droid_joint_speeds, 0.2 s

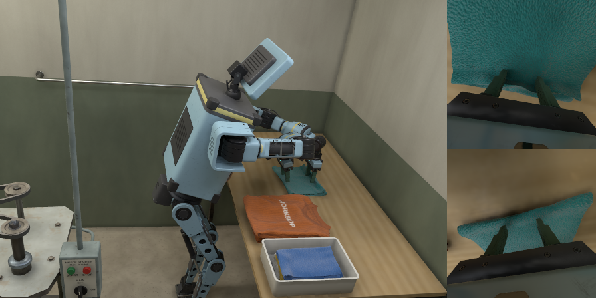R joints 106 -5 -114 84 74 -66 96, 446 90 837, 23 1 -97, -2 100 1, 60. L joints 88 11 -80 58 69 -83 45, 589 88 829, 1 -1 -100, 2 100 -1, 60. Torso joints 461. Base. Camera -372 -1667 1981, 22 85 -47, 97 -20 11

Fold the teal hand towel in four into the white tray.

[-0.08, -0.02, -0.04, -0.08, -0.05, 0.04, -0.02, 0.45, -0.03, -0.03, -0.01, -0.06, -0.02, 0.04, -0.03, 0.45, 0.000, 0.000, 0.000, 0.00]
